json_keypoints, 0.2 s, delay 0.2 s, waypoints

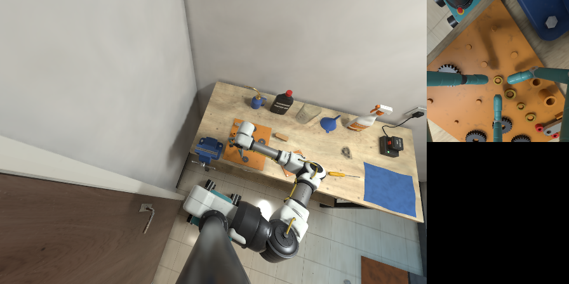R 436 43 11, 0 -1 -100, 85 52 -1, 35, tips 0 -24 167, 21 12 167, -21 12 167. Base. Camera 27 21 1096, 32 17 -93, 46 -89 0
{"arm": {"points": [436.7, 44.0, 131.4, 412.5, 28.8, 11.6, 459.9, 57.7, 11.2], "thumb": [0.0, -24.5, 166.6], "index": [20.7, 12.4, 166.8], "middle": [-20.6, 11.9, 166.8]}, "base": [0.0, 0.0, 0.000]}

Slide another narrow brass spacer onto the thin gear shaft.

{"arm": {"points": [436.1, 43.7, 124.6, 412.2, 28.8, 4.7, 459.7, 57.7, 4.5], "thumb": [0.0, -24.5, 167.2], "index": [21.2, 12.1, 167.4], "middle": [-21.4, 11.9, 167.5]}, "base": [0.0, 0.9, 0.000]}
